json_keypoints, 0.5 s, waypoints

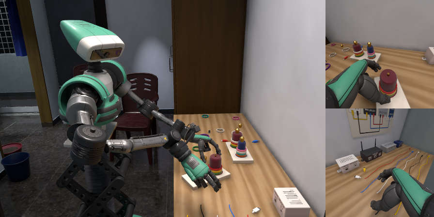R 517 -324 142, 44 24 -87, 48 -88 0, 65, tips 14 7 124, 24 86 126, 7 87 125, -10 40 66, -21 39 59. L 559 -45 91, 37 -39 -84, -80 -60 -7, 81, tips 15 1 125, 24 -95 126, 7 -95 125, -10 -41 65, -22 -39 60. Base. Camera 394 -1178 742, -5 94 -33, 100 4 -4
{"right": {"points": [464.7, -352.3, 246.5, 497.0, -286.4, 142.5, 537.5, -360.8, 142.4], "thumb": [14.5, 6.8, 124.4], "index": [24.1, 86.4, 125.8], "middle": [6.6, 86.6, 125.4], "ring": [-9.8, 40.2, 65.9], "little": [-21.1, 39.0, 59.5]}, "left": {"points": [514.7, 1.9, 192.0, 518.7, -75.7, 87.5, 599.1, -15.0, 94.3], "thumb": [15.0, 1.3, 124.7], "index": [23.6, -94.7, 125.7], "middle": [6.6, -94.5, 125.5], "ring": [-9.8, -41.3, 65.1], "little": [-21.5, -39.2, 59.5]}, "base": [0.0, 0.0, 0.000]}

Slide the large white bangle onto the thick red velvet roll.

{"right": {"points": [464.6, -352.2, 246.6, 496.9, -286.3, 142.6, 537.4, -360.8, 142.5], "thumb": [14.6, 6.7, 125.0], "index": [24.1, 86.5, 125.8], "middle": [6.6, 86.5, 125.4], "ring": [-9.9, 40.1, 65.0], "little": [-20.8, 38.9, 59.6]}, "left": {"points": [542.4, 137.1, 227.4, 558.1, 60.2, 123.6, 628.8, 131.8, 130.2], "thumb": [14.8, 1.2, 124.7], "index": [23.6, -94.3, 125.6], "middle": [6.6, -94.4, 125.5], "ring": [-9.8, -40.3, 65.6], "little": [-21.3, -39.2, 59.2]}, "base": [0.0, -0.1, 0.000]}
